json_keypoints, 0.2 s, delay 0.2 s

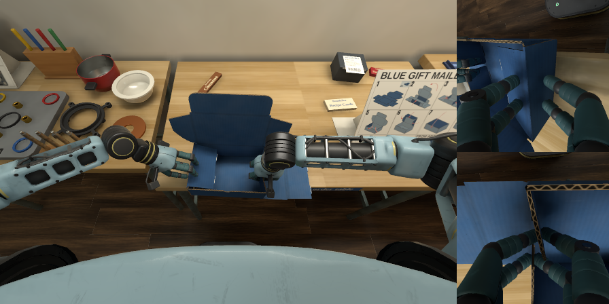R 370 -117 40, 18 -1 -98, 6 100 1, 0, tips 18 3 125, 19 16 130, -19 7 126, -19 -7 126. L 372 121 71, 4 -59 -80, 11 80 -59, 29, tips 19 21 131, 19 -24 131, -19 -21 131, -19 21 131. Base. Head 0 60. Camera 118 1 632, 49 0 -87, -1 -100 0
{"right": {"points": [348.6, -116.4, 158.3, 369.1, -127.0, 40.1, 370.3, -107.0, 40.2], "thumb": [18.5, 2.8, 124.7], "index": [18.6, 16.2, 130.3], "middle": [-18.6, 6.7, 126.4], "ring": [-18.6, -7.0, 126.3]}, "left": {"points": [367.5, 192.6, 167.5, 374.8, 140.7, 56.9, 369.7, 101.8, 85.5], "thumb": [19.0, 21.0, 131.2], "index": [18.6, -23.8, 131.2], "middle": [-18.6, -21.3, 131.3], "ring": [-18.6, 21.1, 130.7]}, "base": [0.0, 0.0, 0.000], "head": [-0.008, 1.055]}

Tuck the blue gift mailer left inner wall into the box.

{"right": {"points": [348.9, -116.8, 154.0, 369.0, -128.1, 35.8, 370.2, -108.1, 35.8], "thumb": [19.1, 17.9, 113.4], "index": [18.6, -2.1, 123.6], "middle": [-18.6, -5.1, 120.3], "ring": [-18.6, 5.2, 119.8]}, "left": {"points": [350.5, 150.7, 169.8, 372.5, 133.9, 51.6, 368.7, 98.9, 61.5], "index": [18.6, -21.2, 132.0], "middle": [-18.6, -21.9, 130.6], "ring": [-18.6, 20.4, 130.6]}, "base": [0.0, -0.1, 0.000]}
